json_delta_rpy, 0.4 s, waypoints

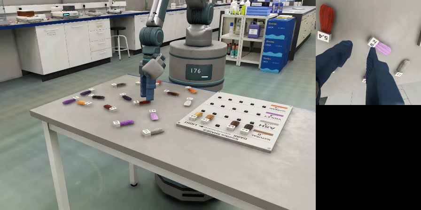R 578 -242 71, 15 -4 -99, 83 54 11, 35. Base. Camera 1616 -144 478, -92 -6 -39, -6 100 0

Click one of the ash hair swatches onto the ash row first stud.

{"arm": {"position": {"x": -67.2, "y": -136.5, "z": 0.5}, "rotation": {"roll": 1.7, "pitch": 1.8, "yaw": -18.9}}, "base": {"forward": -0.1, "left": 0.0, "turn_left": 0.0}}
